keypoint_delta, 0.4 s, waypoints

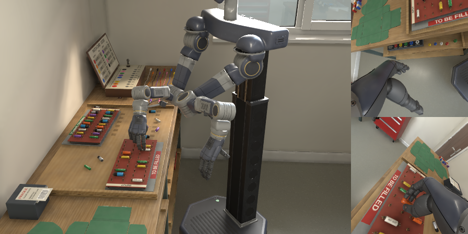R -155 872 1469, 0 100 -1, -9 -1 -100, 10, tips 15 33 125, 24 58 126, 6 59 126, -10 41 59, -21 40 54. L 149 831 1249, 37 91 20, 80 -42 43, 96, tips 15 12 123, 21 -106 124, 4 -106 125, -13 -107 122, -28 -104 102. Base. Camera 965, 0 44 90, 100 1 0

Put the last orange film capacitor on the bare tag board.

R506519480497501489500501510t500510497i499496499m500495498r500500501l501499501 L500500500 B500500500
